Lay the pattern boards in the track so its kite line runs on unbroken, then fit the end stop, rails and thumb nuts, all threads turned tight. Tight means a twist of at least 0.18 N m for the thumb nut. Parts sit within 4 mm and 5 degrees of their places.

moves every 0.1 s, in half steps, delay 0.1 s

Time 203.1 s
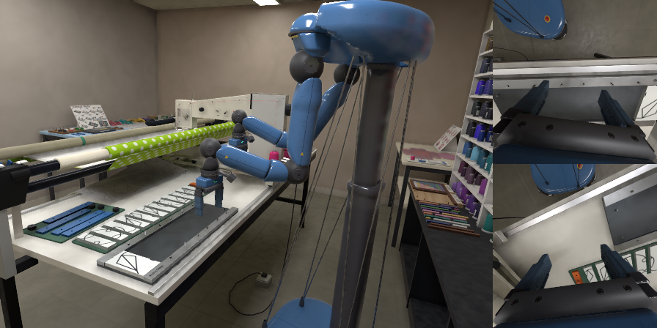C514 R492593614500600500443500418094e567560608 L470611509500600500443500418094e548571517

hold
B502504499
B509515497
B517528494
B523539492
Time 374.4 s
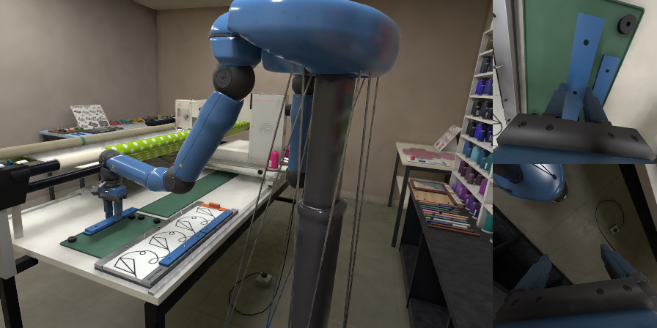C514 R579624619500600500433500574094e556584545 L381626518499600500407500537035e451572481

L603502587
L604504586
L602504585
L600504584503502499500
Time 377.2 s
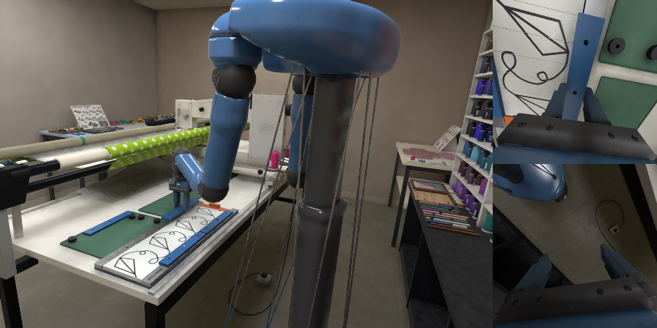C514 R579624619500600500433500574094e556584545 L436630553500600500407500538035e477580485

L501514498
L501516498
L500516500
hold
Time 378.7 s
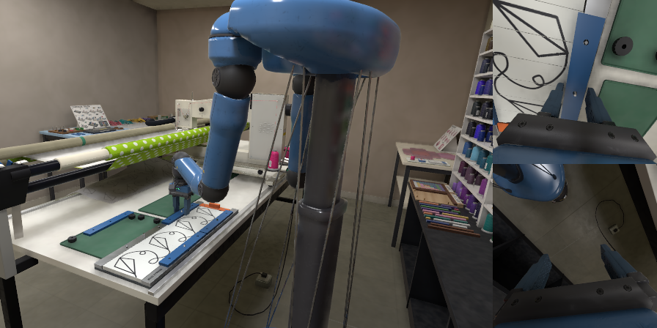C514 R579624619500600500433500574094e556584545 L436634553500600500407500538043e477580485

L474460479503482503500
L439472447502454505500
L411486426504432506500
L402494417506424507500
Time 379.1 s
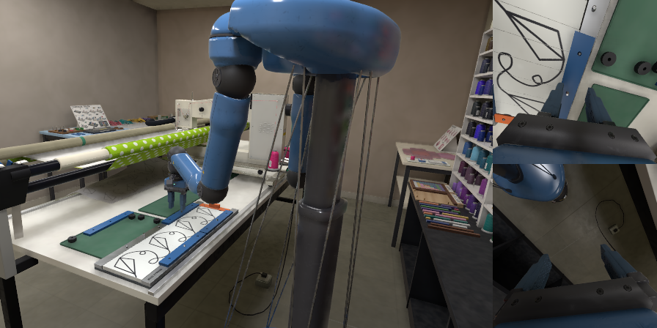C514 R580624619500600500433500574094e556584545 L429627548498600501402498521043e476580483

L398498415507424508471
L400500416509424509500
L400500416510424507500
L400498416512424508500
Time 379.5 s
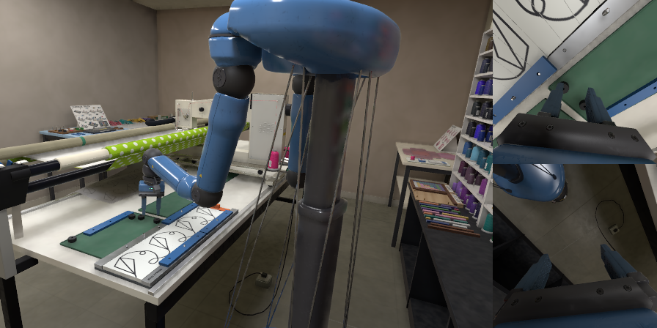C514 R579624619500600500433500574094e556584545 L407627529491600504407493463043e472581476

L399498418513426506500
L398502420513430506500
L399504429513440506500
L401506443510456507500
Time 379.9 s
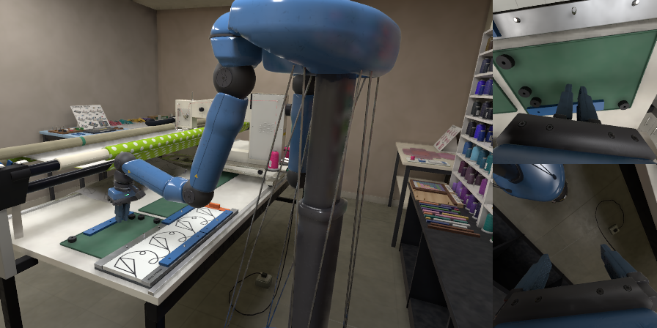C514 R579624619500600500433500574094e556584545 L381627509484598507446497416014e462579473

L403510457507474508500
L409512469506488507500
L412514475503496508500
L415514478503500508500
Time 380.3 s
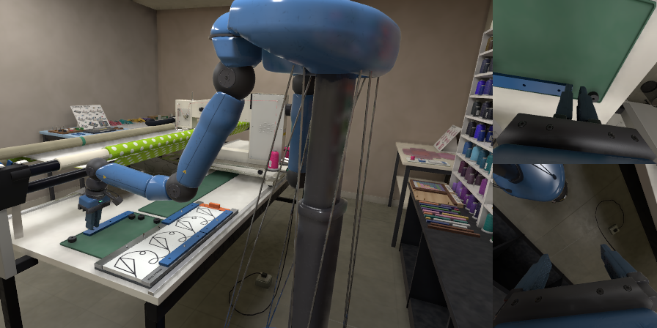C514 R579624619500600500433500574094e556584545 L363629501478597509462501407014e452575472

L426512483501502507500
L445508490502502505500
L465504495
L484502497
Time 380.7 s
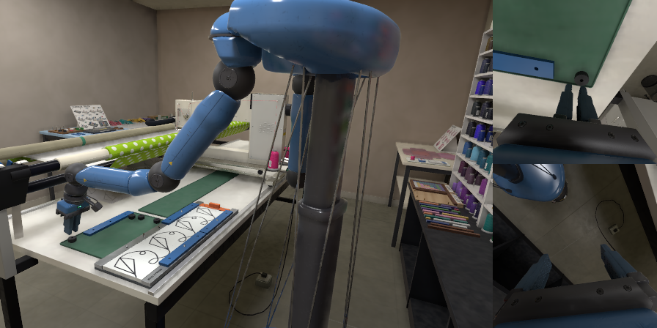C514 R579624619500600500433500574094e556584545 L347632497474596511462501407014e440567472

L494500499
L497498501499500502500
hold
L500500500
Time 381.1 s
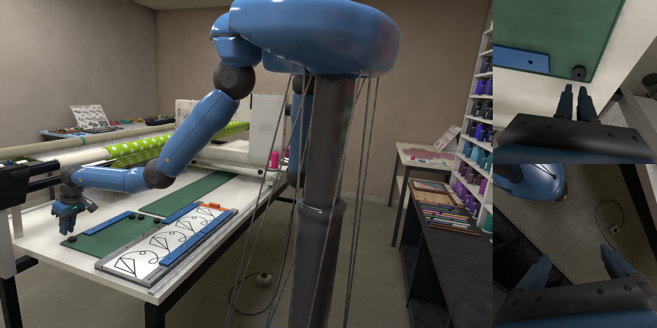C514 R579624619500600500433500574094e556584545 L344632496473596511462500407014e437566472

hold
hold
L498510499
L498520499
L503522499
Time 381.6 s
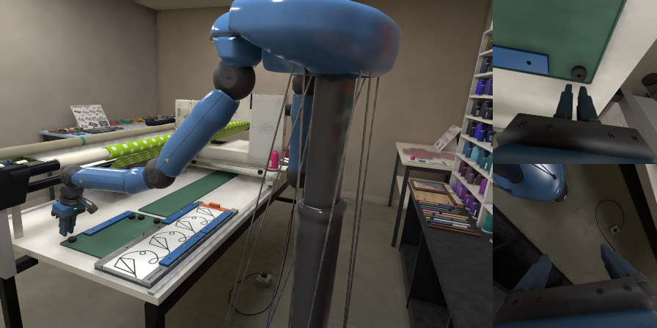C514 R579624619500600500433500574094e556584545 L344635496473596511462500407014e437565473

L508518497
L514510493
L522502490
L530500487
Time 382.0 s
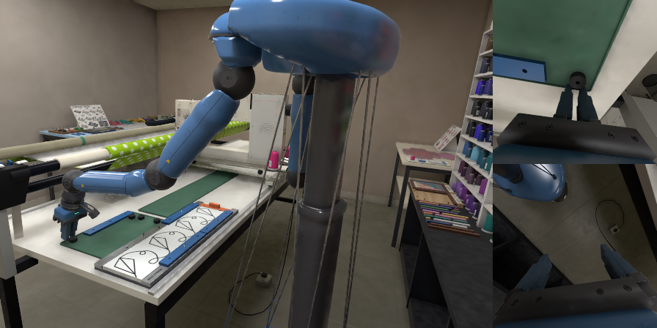C514 R579624619500600500433500574094e556584545 L346637495473596511462500407014e438566472

L537500486
L540500485
L538500485
L533500487
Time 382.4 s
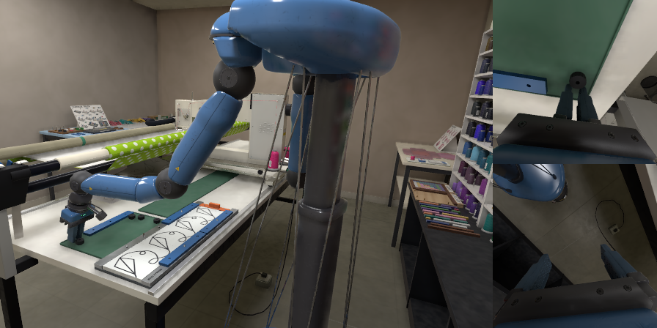C514 R579624619500600500433500574094e556584545 L354637492473596511462500407014e447572470

L527498490
L511492496
L496486500
L492484503
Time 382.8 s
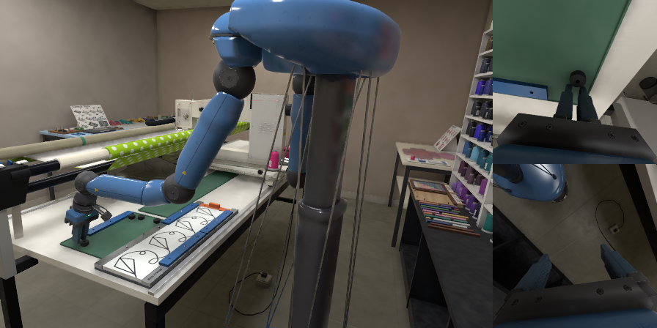C514 R579624619500600500433500574094e556584545 L358635490473596511462500407014e452575468

L492486503
L495490502
hold
hold
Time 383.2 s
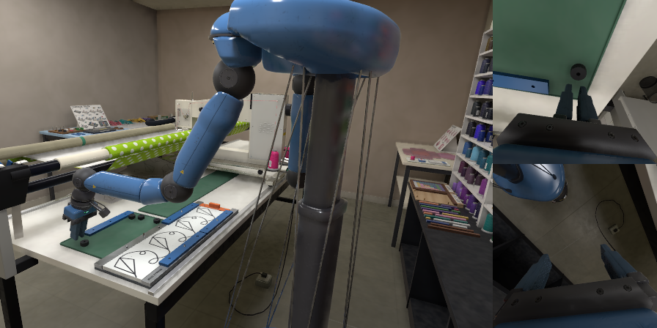C514 R579624619500600500433500574094e556584545 L357633491473596511462500407014e451575469

hold
L492500523
L482502549
L472502569
L469502576
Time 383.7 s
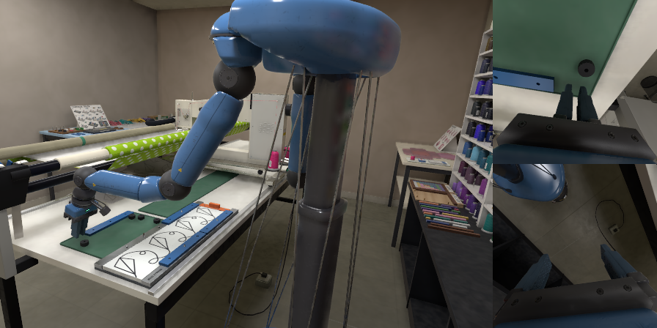C514 R579624619500600500433500574094e556584545 L355634496473596511462500407014e448573471

L476508562
L486514540
L497516516
L506514501
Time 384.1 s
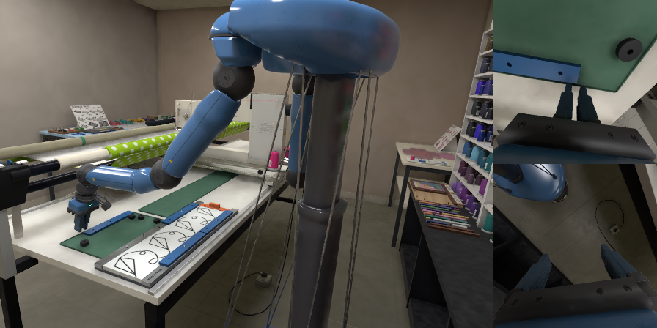C514 R579624619500600500433500574094e556584545 L350636509473596511462500407014e440567478

L519510491
L531506486
L540506481
L542504480
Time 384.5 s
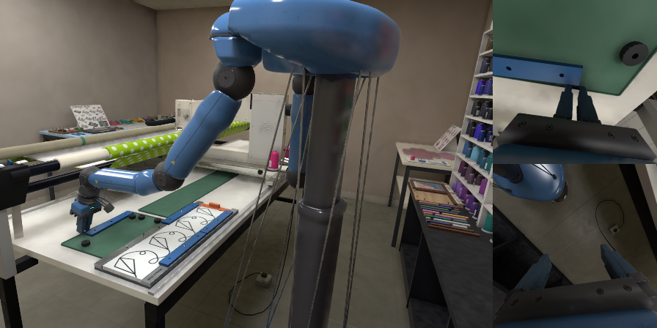C514 R579624619500600500433500574094e556584545 L353637509473596511462500407014e444569477

L545504479
L546504477
L542504480
L534500483
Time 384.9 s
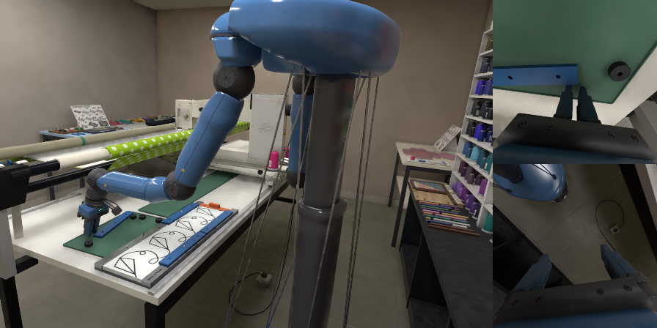C514 R579624619500600500433500574094e556584545 L362637504473595511462500407014e454575473

L519490491
L505482498
L497482501
L496488500
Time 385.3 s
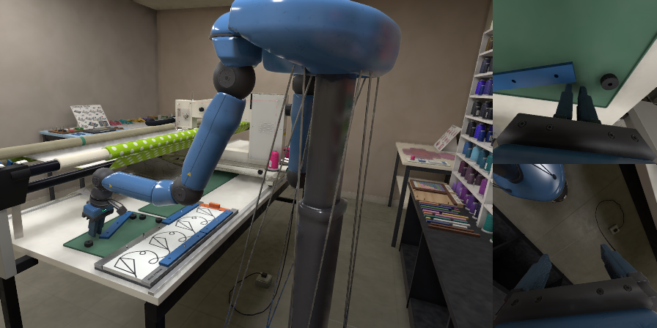C514 R579624619500600500433500574094e556584545 L366635502473596511462500407014e458577471

L498494499
L500496500
hold
hold
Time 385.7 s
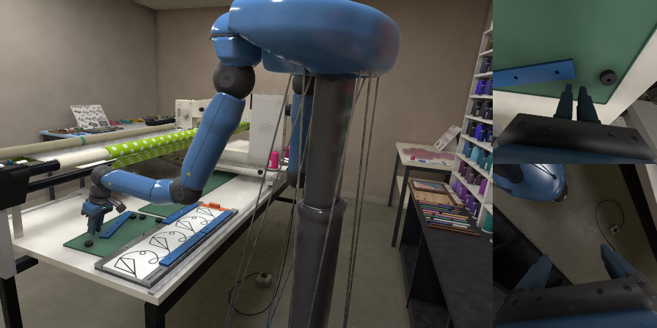C514 R579624619500600500433500574094e556584545 L366634503473596511462500407014e458577471

hold
L504496511494518499528
L511492525486538496500
L517488539482560492500
L523484550477578487500
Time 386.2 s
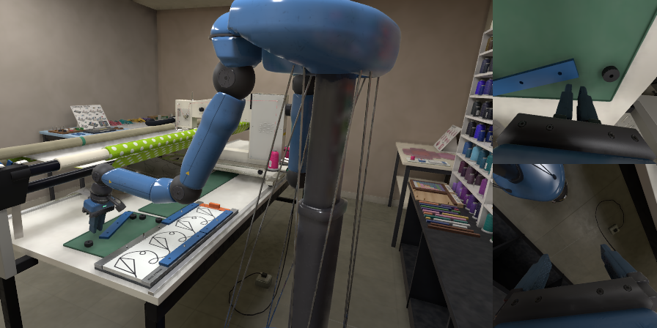C514 R579624619500600500433500574094e556584545 L367633505476597510449496414014e456577473

L526480558478586485500
L526482558481588484500
L524490553485584484500
L521498545489574486500
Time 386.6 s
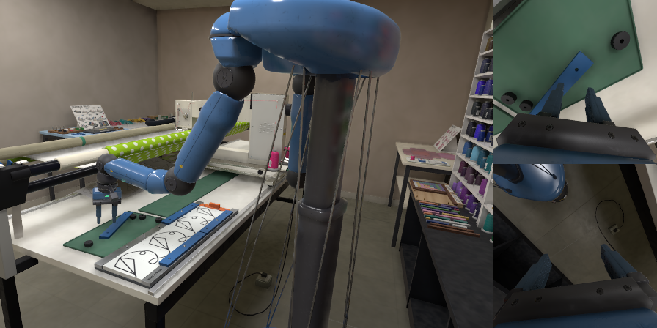C514 R579624619500600500433500574094e556584545 L372629517491599504408493462042e450572480

L515516529494550489500
L508532515496526494500
L502530505499510497500
L500516500
